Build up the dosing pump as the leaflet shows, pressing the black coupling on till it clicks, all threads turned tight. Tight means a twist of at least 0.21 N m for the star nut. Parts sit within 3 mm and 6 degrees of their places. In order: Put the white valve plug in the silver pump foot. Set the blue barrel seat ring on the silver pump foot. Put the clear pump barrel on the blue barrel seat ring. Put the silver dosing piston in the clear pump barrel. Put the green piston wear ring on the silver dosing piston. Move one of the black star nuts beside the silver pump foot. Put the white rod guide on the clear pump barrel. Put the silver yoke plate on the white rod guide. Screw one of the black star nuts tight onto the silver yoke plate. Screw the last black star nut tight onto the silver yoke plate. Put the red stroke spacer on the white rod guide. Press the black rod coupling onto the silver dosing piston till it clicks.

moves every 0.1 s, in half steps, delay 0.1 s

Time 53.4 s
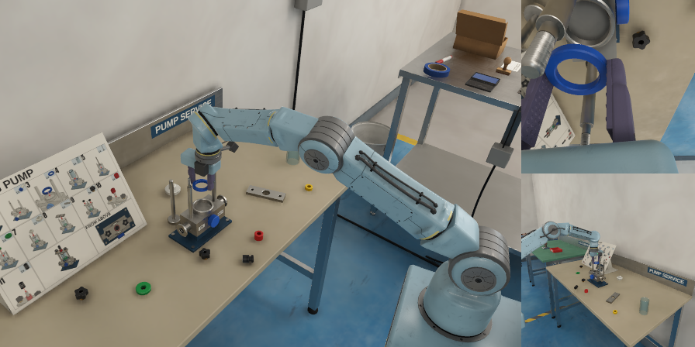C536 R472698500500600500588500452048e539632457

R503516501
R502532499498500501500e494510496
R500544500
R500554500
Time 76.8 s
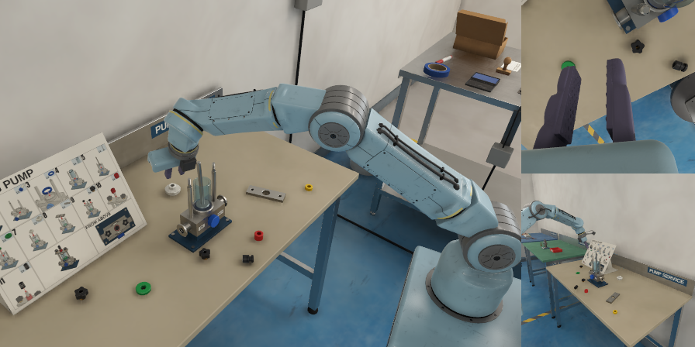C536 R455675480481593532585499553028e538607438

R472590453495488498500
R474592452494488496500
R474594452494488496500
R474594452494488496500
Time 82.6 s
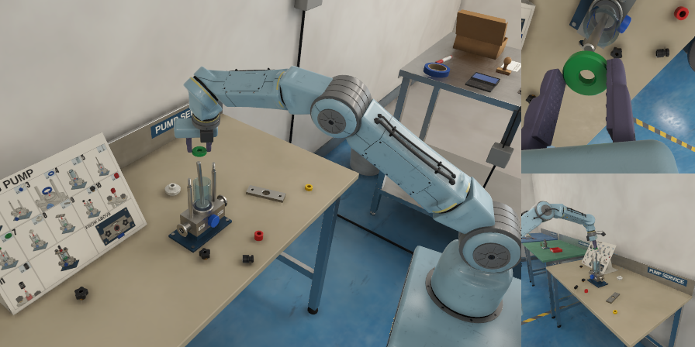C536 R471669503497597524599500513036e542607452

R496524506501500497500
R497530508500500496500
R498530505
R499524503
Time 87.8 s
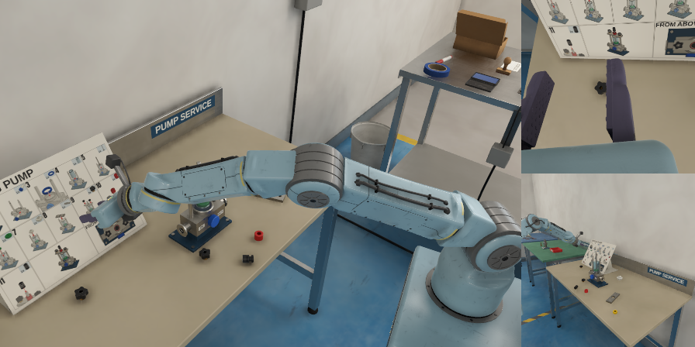C536 R411677451417547531538506592048e528624418

R450506458513482512500
R467504477507490508500
R484502492
R495502498501498502500
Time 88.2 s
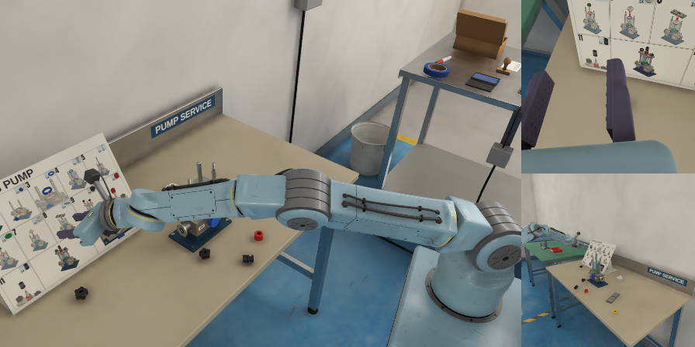C536 R402679443411538524526500597048e524636416

hold
hold
hold
R501504502e501504502
R501514502e501514502
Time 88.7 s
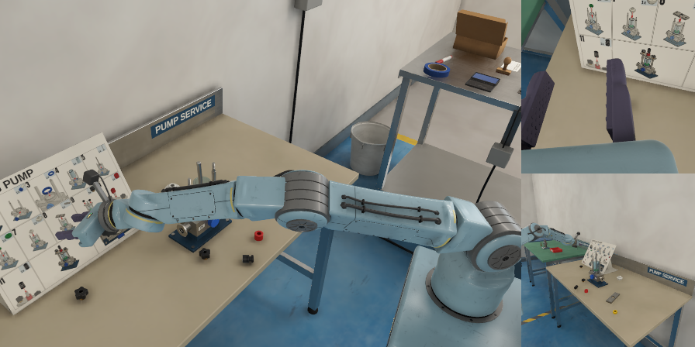C536 R401679443410537524525500597048e524638416

R500528500e501526502
R500536500e501536502
R500546500e500546500
R500554500e500552500
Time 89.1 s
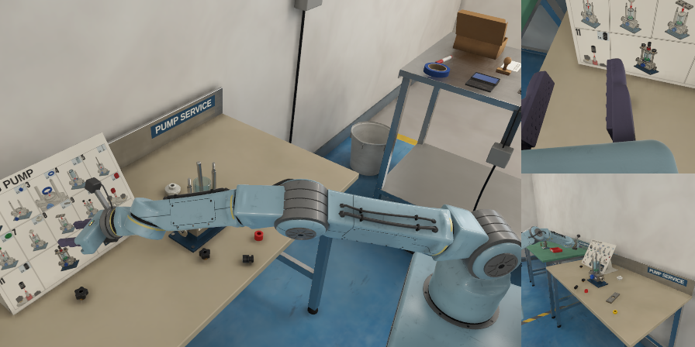C536 R401685443410537523525500597048e524643416

R500558500e497554499
R500550500e500548500
R500546500e500546500
R500542500e500544500
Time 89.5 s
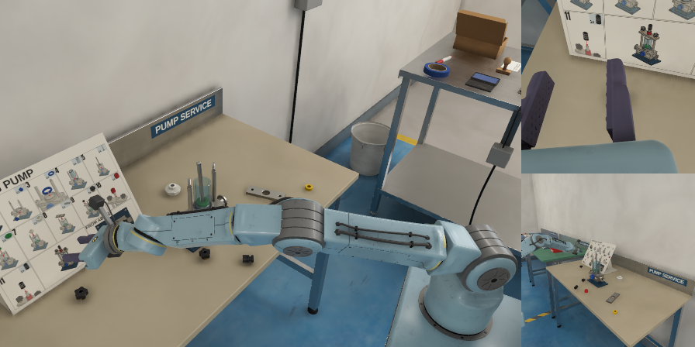C536 R401697443410538523525500597048e524654416

R500544500e500544500
R500544500e500544500
R500544500e500544500
R500542500e500542500
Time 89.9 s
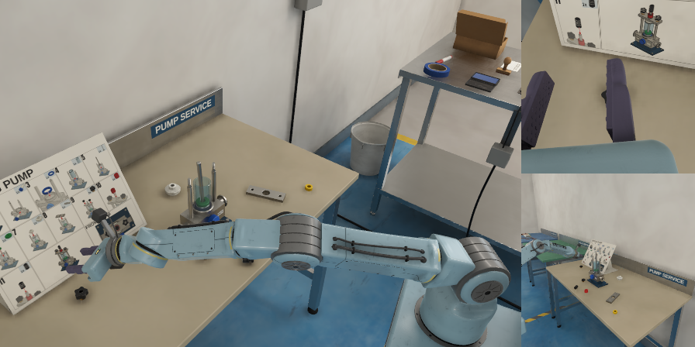C536 R401707443410537523525500597048e524664416

R500540500e500542500
R500544500e500544500
R499546498e500544500
R500542500e500542500
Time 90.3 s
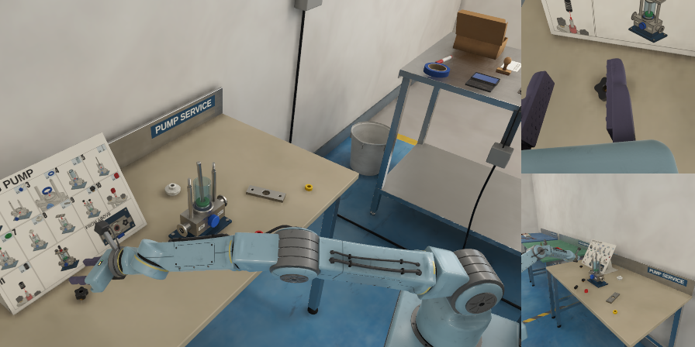C536 R401716443410537523525500597048e524673416

R500538500e500538500
R500538500e500538500
R500536500e500538500
R500532500e501536502
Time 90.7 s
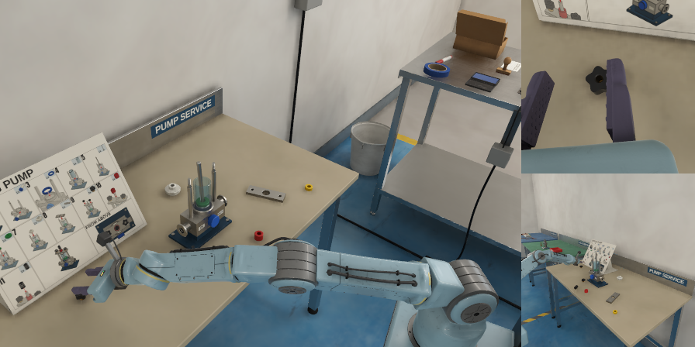C536 R401725443410537523525500597048e524682416

R500524500e502528504
R500512500e501514502
hold
hold
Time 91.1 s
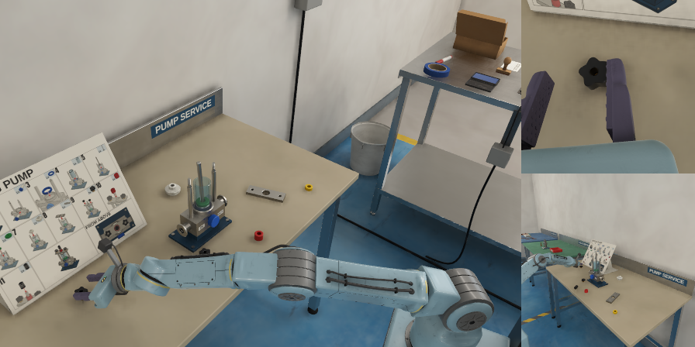C536 R401729443410537523525500597048e524688416

hold
hold
hold
R496508500
R492514501
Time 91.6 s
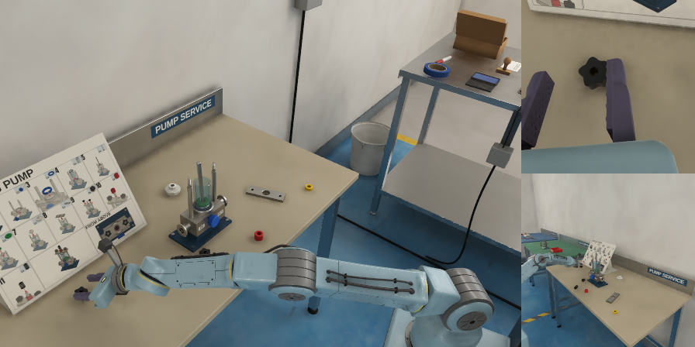C536 R401729443410537523525500597048e524688416

R486522503
R482524503
R481526501
R486522502
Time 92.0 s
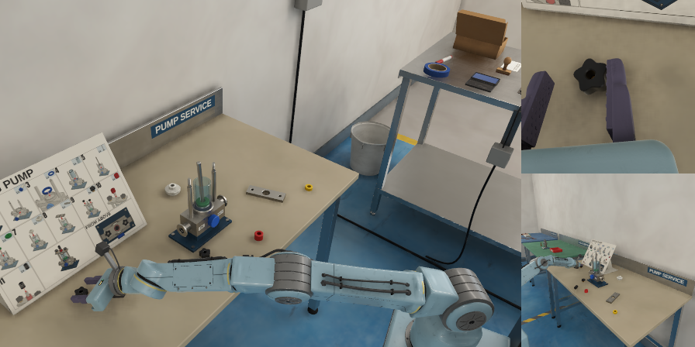C536 R398733443410538524526500597048e522695419

R490514502
R494508500500500500472
R497502499
hold
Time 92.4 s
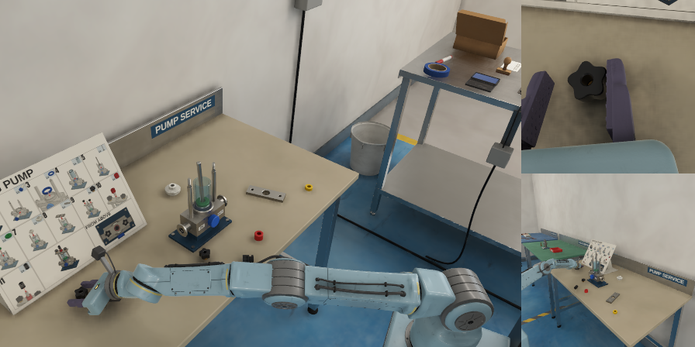C536 R396736443410538524525500597047e521702422

hold
hold
hold
hold
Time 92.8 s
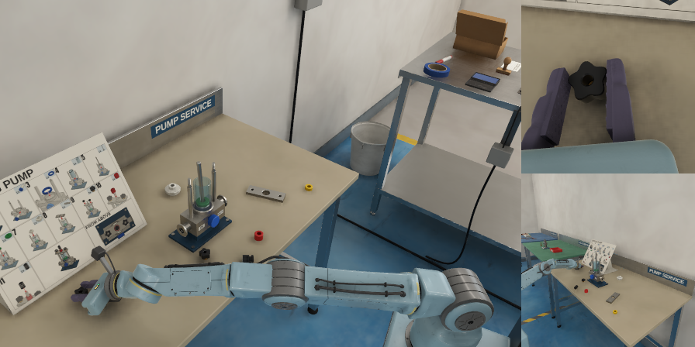C536 R396736443410538524526500597031e521702422

R502496499
R507490501
R521482504
R538480508500498500500
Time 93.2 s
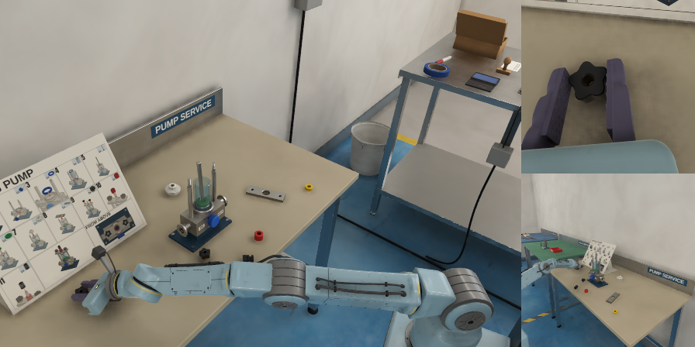C536 R396736443410538524526500597031e521700421

R555486512500496500500
R563496517501496497500
R569498521499496498500
R576500523500496500500
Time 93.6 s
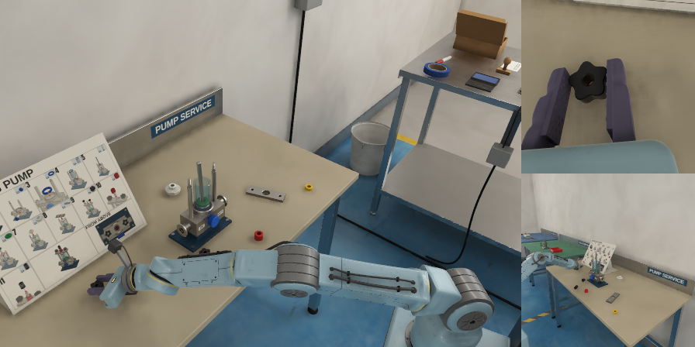C536 R407733446410538522523500597031e525682415

R583500524500494500500e529428501
R581500523500494500500e530434509
R585500528500496500500e528440515
R583502524500494500500
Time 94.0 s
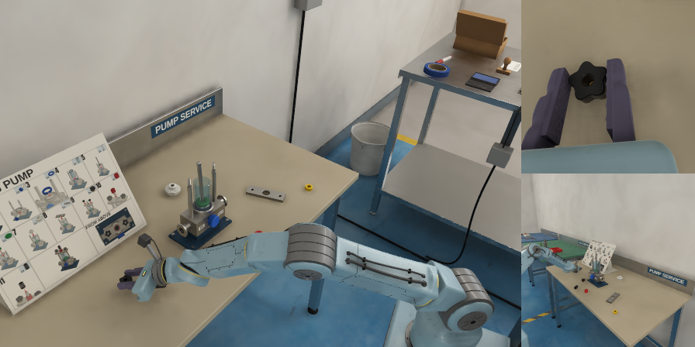C536 R425732452409537518519500598031e531667415

R582500527500494500500
R580500526499494498500
R571504521
R559508517500496500500
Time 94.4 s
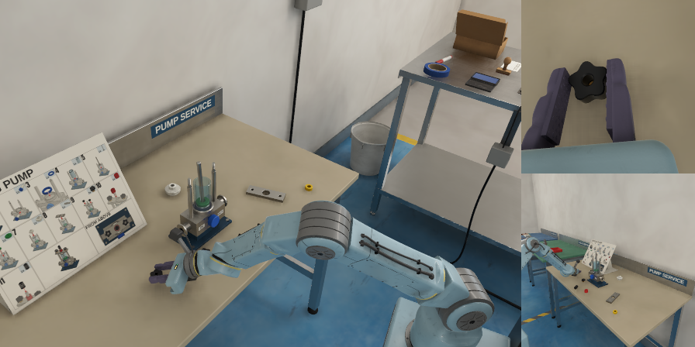C536 R443733457408538514515500599031e537656419

R539514512
R522514511
R509514505
R504512500
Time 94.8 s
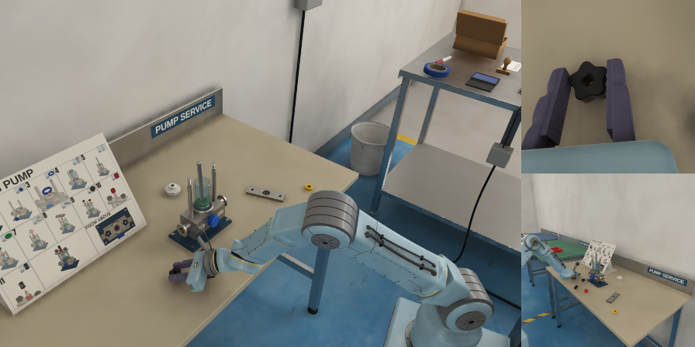C536 R452735460408538512513500599031e539653421

R502506499
hold
hold
R500504500
R500508500500500500510
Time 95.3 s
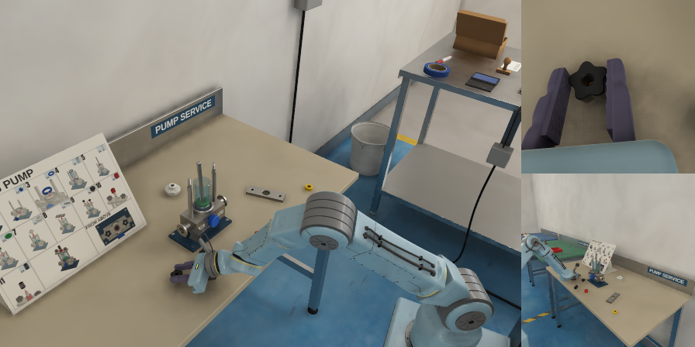C536 R453736460408538512513500599031e538654421

R501506502500500500509
hold
hold
hold
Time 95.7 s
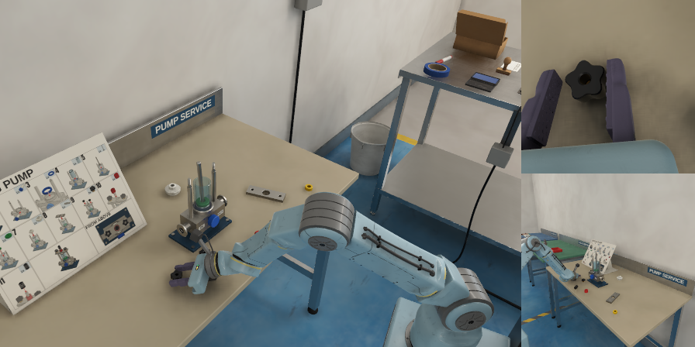C536 R453737460408538512513500599040e538655421

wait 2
R503494501
R507484501
R518468501
R529456501
R543454515501504502500
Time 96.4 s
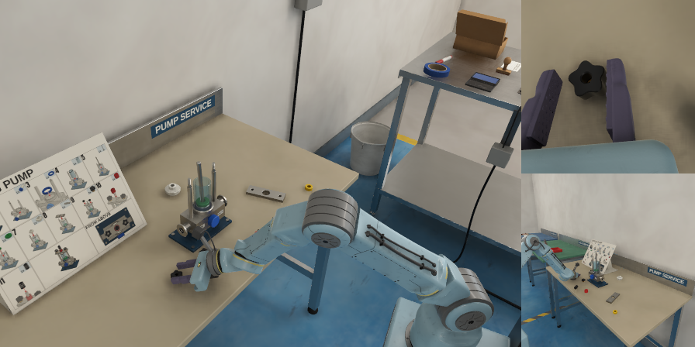C536 R455734460408538512513500599040e540652421

R553458534501508502500
R563472558501510502500
R570484575501512502500
R568492582501512502500
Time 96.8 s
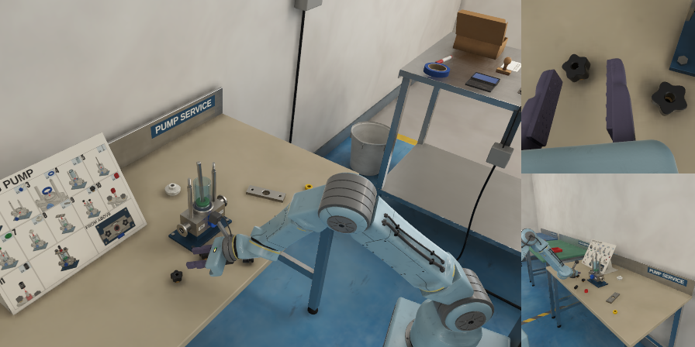C536 R464726465408537516517500599040e547643424

R568492587502512504500
R562496589502510504500e516492556
R558496593501508502500
R551498598500508500500
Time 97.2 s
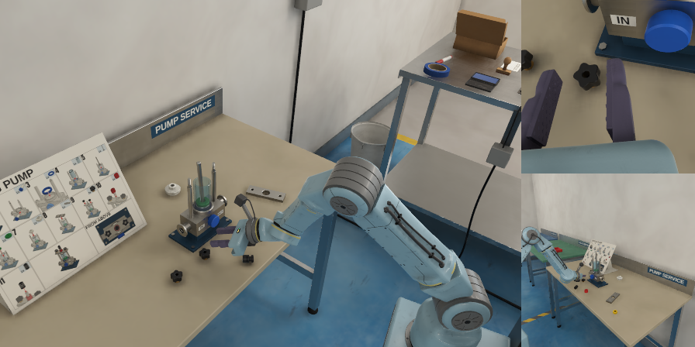C536 R480724486409534525526500596040e551640434

R547500598500506500500
R544500601500506500500
R543500604500506500500
R530502600500504500500
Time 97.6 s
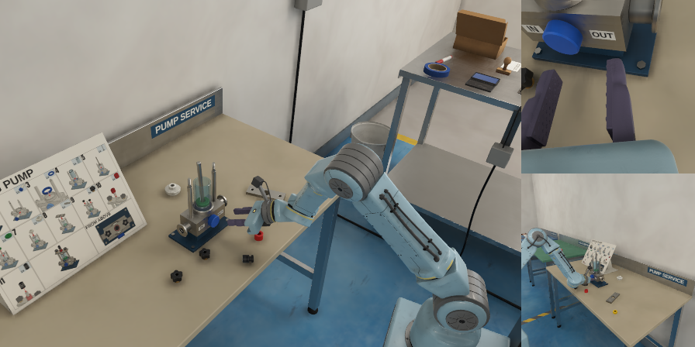C536 R491723508411534530531500595040e553641447

R518504601500504500500
R500506606
R486508603
R470510596
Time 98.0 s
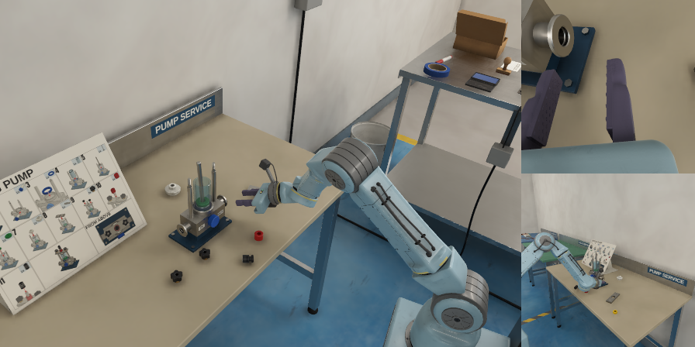C536 R494724530412534532534500594040e554647461

R454508588
R435510574
R422508567
R412508554
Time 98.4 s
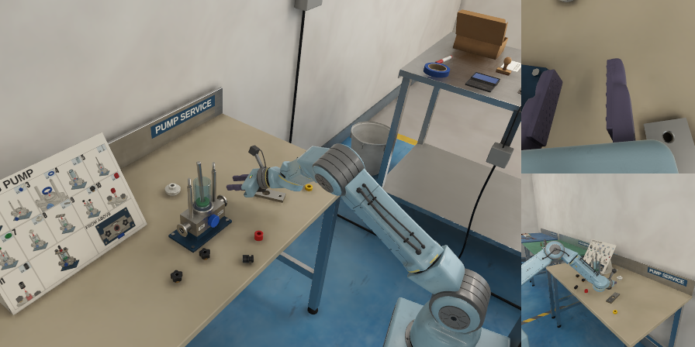C536 R485726549412534532534499594040e551660472

R409506542
R403506522
R405502500
R404500483
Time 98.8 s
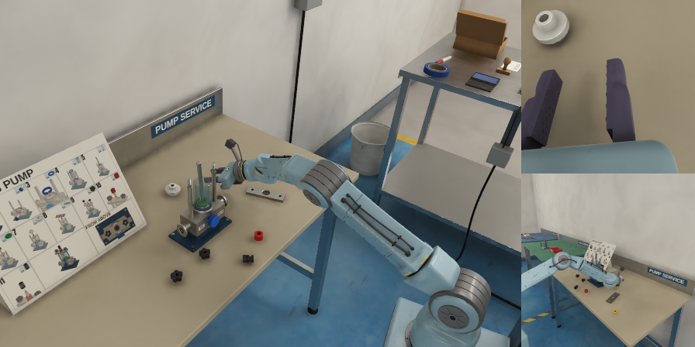C536 R466728559412535532534499594040e546676478

R410500474
R426502472498500501500
R442504470
R462502475
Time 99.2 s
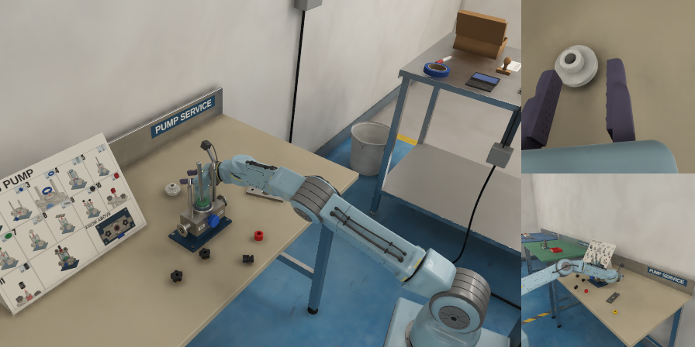C536 R447728555412534532534500594040e541688477

R479500485
R491502493
hold
hold
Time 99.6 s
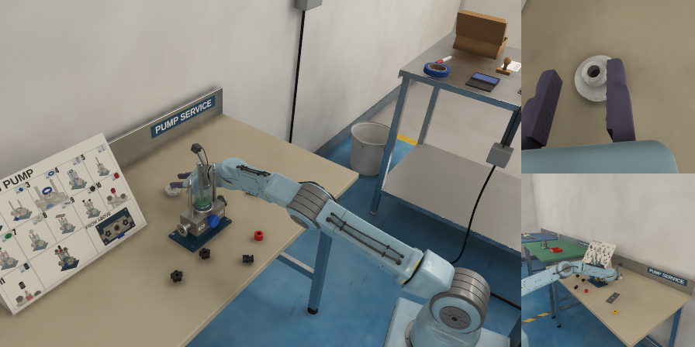C536 R442728551412534532534500594040e539691475

hold
R494508500500498500500
R487516501500496500500
R482526503
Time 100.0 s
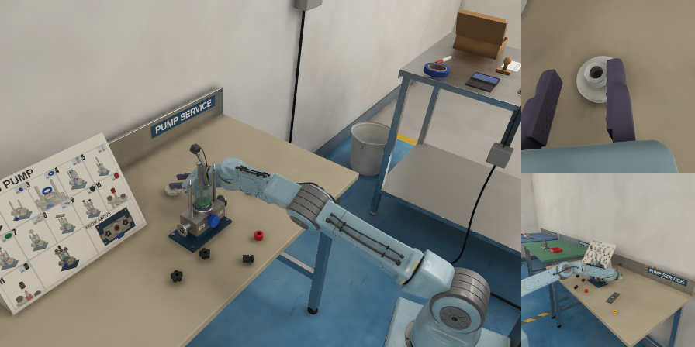C536 R441729551411534531534500594040e539692476

R482528503
R486522503
R492512501500498500473
R496504500
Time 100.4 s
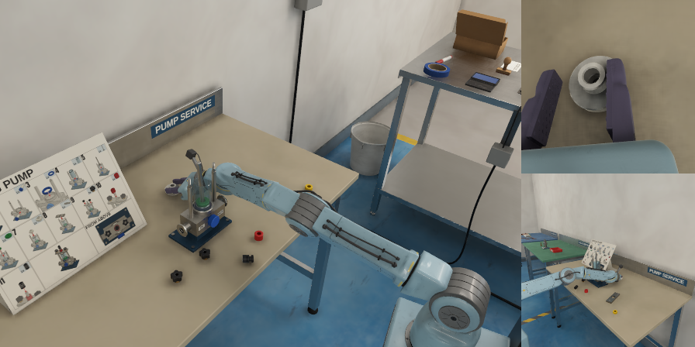C536 R437734551411534530532500595040e539701479

hold
R499500498
hold
hold
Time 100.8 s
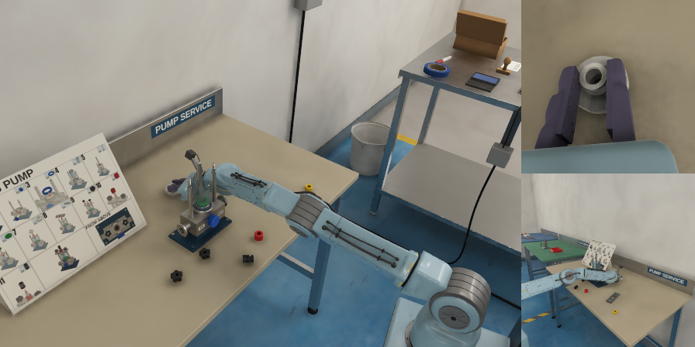C536 R437735551411534530532500595022e540703480

hold
R500498500
R500490500e500490500
R500478500e500478500
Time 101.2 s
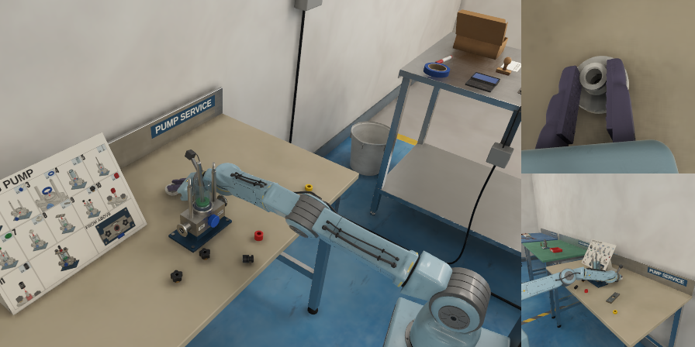C536 R437735551411534530532500595022e540703479

R500466500e500466500
R500460500e500460500
R500450500e499452498
R500444500e499448498
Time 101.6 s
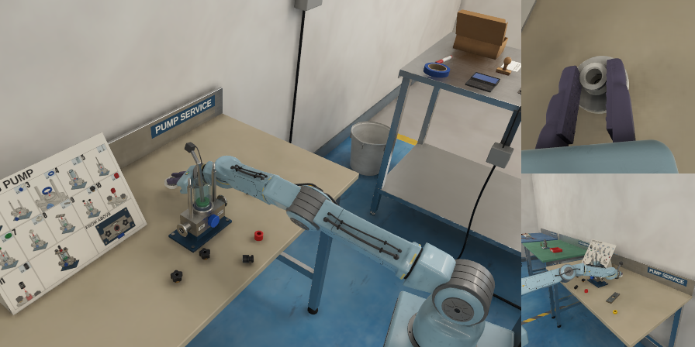C536 R437726551411534530532500595022e540696479

R500444500e499448498
R500454500e500454500
R498456501e500454500
R500454500e500454500
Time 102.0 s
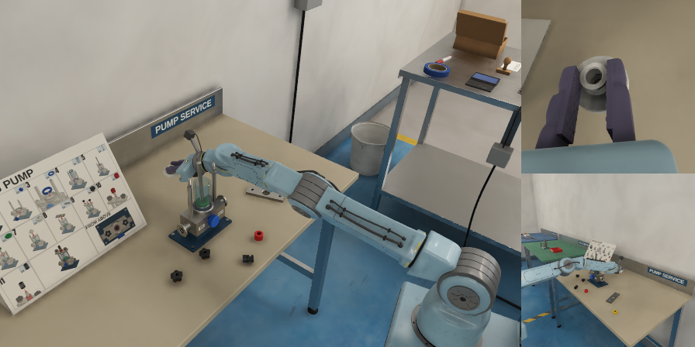C536 R437715551411534530532500595022e539685479

R500456500e500454500
R500458500e500456500
R500454500e500454500
R500456500e500454500
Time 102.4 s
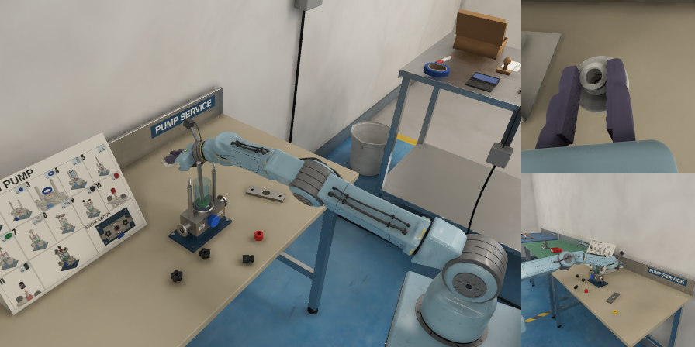C536 R437706551411534530532500595022e540675479

R500454500e500454500
R500456500e500456500
R500454500e499454498
R500454500e500454500
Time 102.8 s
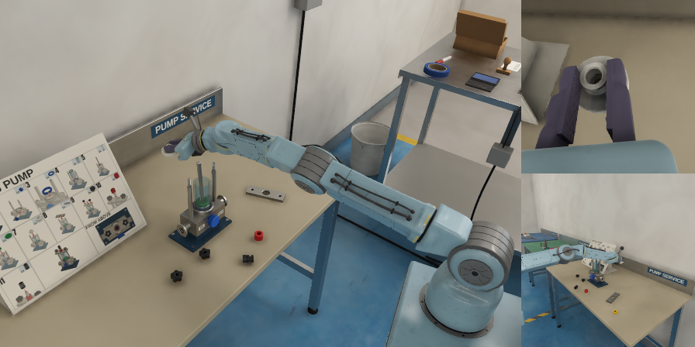C536 R437697551411534530532500595022e540665479

R500458500e500456500
R500460500e500456500
R500468500e500462500
R500478500e500476500
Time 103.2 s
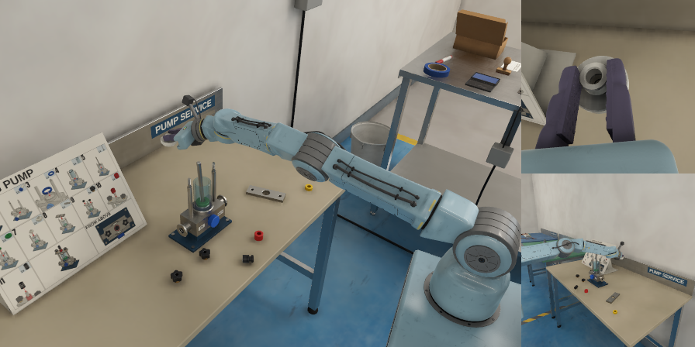C536 R437686551411534530532500595022e539656479

Re501490502
hold
hold
hold
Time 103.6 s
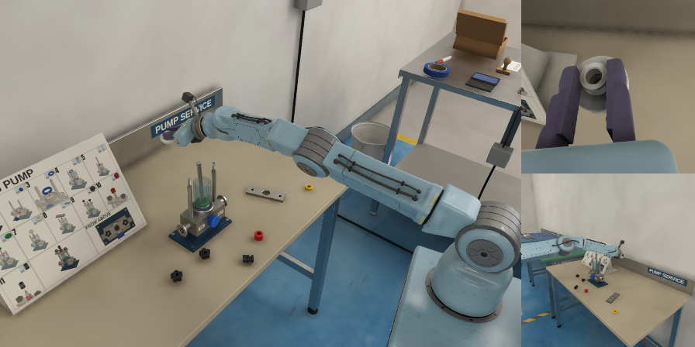C536 R437685551411534530532500595022e540652480

hold
R503490497
R506482489500502500500
R513474473500504500500
R520472459500504500500
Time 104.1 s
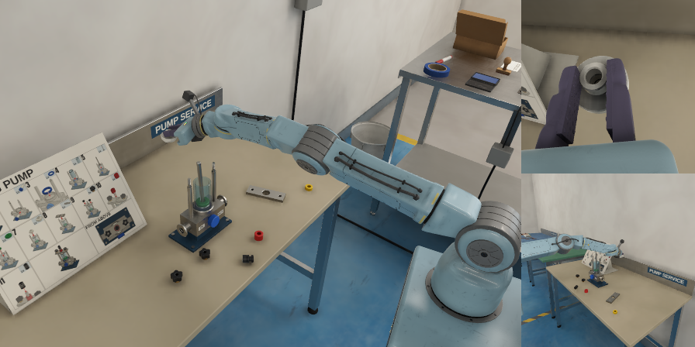C536 R438683550411534530532500595022e539648478

R526470448500504500500
R531472440500506500500
R533472432500508500500
R535470427502508499500
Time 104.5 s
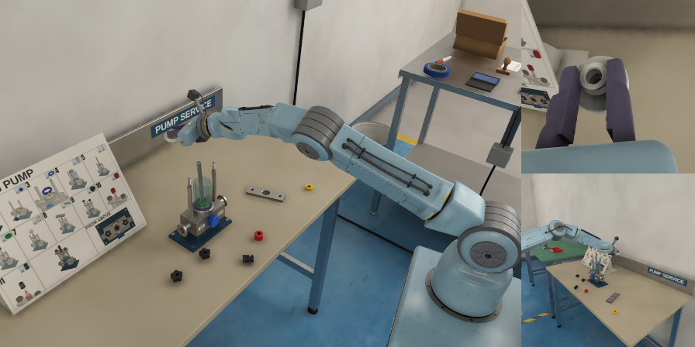C536 R443677540412534533535500594022e536629465

R537468426501508497500
R537468426499508498500
R535472432500508500500
R531476438500506500500
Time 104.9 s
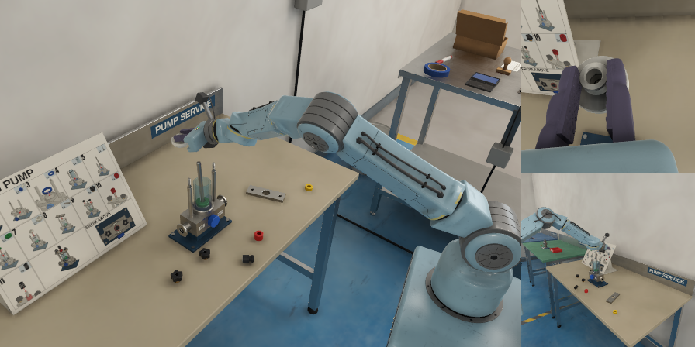C536 R451670524414534538541500591022e537613448

R523484452500504500500
R515490468
R506496482
R502500495
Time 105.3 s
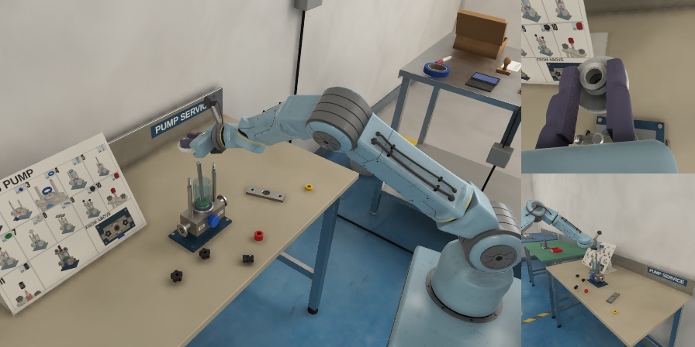C536 R457667513415534541544500590022e539605437

R502500499
hold
hold
R503500497
R508504493
